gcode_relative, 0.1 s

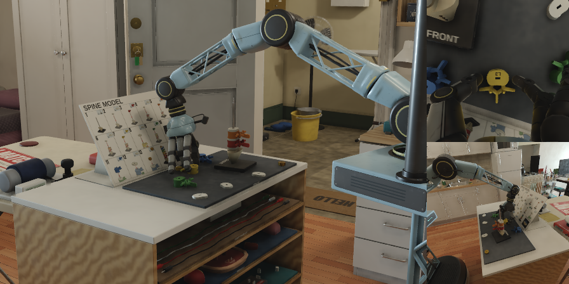R 812 219 46, -24 -14 -96, -55 83 2, 62, tips 0 -44 176, 30 124 157, 0 41 178, -30 119 162. Base. Camera -864 1511 638, 75 -62 -24, -64 -77 0

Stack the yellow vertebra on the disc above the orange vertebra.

G91 G1 X-0.1 Y-0.3 Z-3.8 A0.0 B0.0 C0.0 S62.8
